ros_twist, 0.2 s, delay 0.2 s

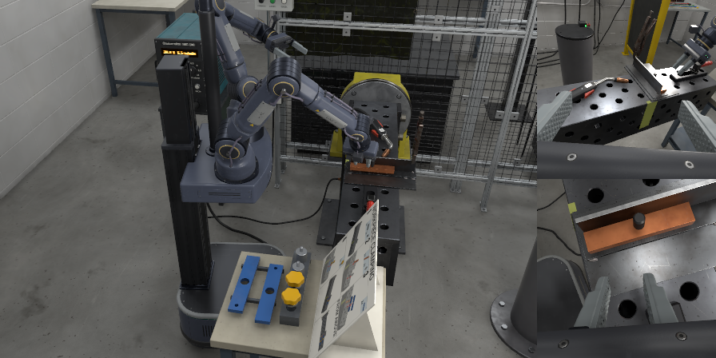R 504 -135 207, 16 48 -86, 94 -33 0, 34. L 263 339 426, 76 -57 -30, -58 -81 6, 110. Base. Camera 277 -1718 1177, -5 83 -55, 100 5 -2

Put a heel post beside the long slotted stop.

right_twist: {linear: {x: -0.130, y: -0.179, z: -0.021}, angular: {x: 0.01, y: -0.02, z: -0.54}}
right_gripper: {position: 0.034}
left_twist: {linear: {x: -0.002, y: -0.001, z: 0.001}, angular: {x: 0.00, y: 0.00, z: 0.00}}
left_gripper: {position: 0.110}
cmd_vel: {linear: {x: 0.000, y: 0.000}, angular: {z: 0.00}}
